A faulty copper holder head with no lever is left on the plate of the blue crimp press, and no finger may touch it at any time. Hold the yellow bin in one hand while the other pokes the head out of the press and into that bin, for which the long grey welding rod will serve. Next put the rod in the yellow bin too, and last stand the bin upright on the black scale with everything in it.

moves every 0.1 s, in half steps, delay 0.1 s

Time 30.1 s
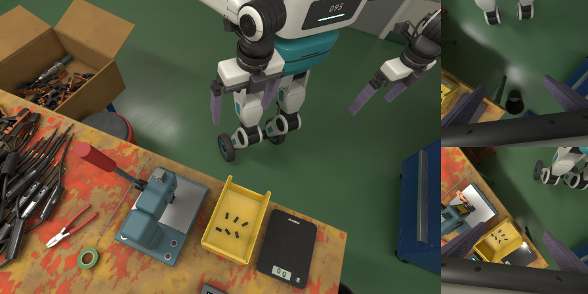C562 R528635342500600500592500538128e482578401 L630649365500600500592500539128e684591416

hold
R500502500 L500502500
R500508500e500508500 L500508500e500508500
R500518500e500518500 L500518500e500518500
R500526500e500528500 L500526500e500528500
R500532500e500534500 L500534500e500534500
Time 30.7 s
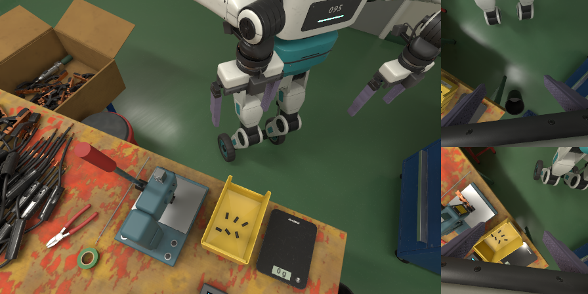C562 R528638342500600500592500538128e482581401 L630652364500600500592500539128e684595416

R500540500e500540500 L500540500e500540500
R500548500e499544499 L500548500e501544499
R500550500e499544499 L500550500e501544499
R500546500e500542500 L500546500e500542500
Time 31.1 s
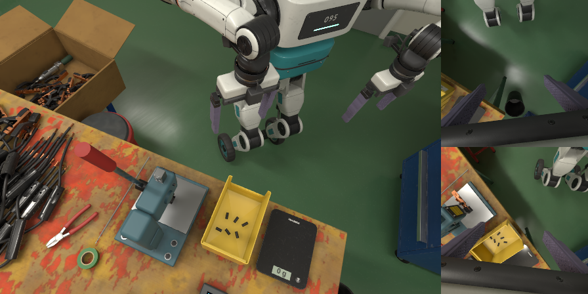C562 R528647342500600500592500538128e482591401 L630662365500600500592500539128e684604415

R500544500e500542500 L500544500e500544500
R500542500e500542500 L500542500e500542500
R500542500e500542500 L500542500e500542500
R500538500e500542500 L500538500e500540500
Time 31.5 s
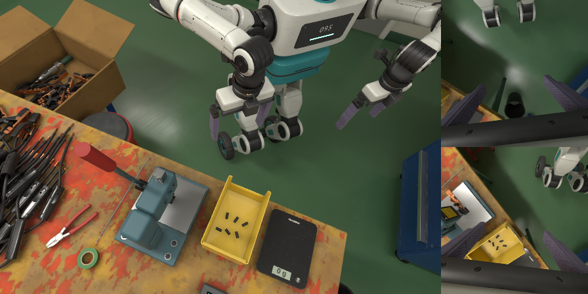C562 R528657342500600500592500538128e482600401 L630672365500600500592500539128e684614415

R500538500e500540500 L500538500e500540500
R500540500e500540500 L500538500e500540500
R500542500e500540500 L500542500e500542500
R500540500e500540500 L500540500e500540500
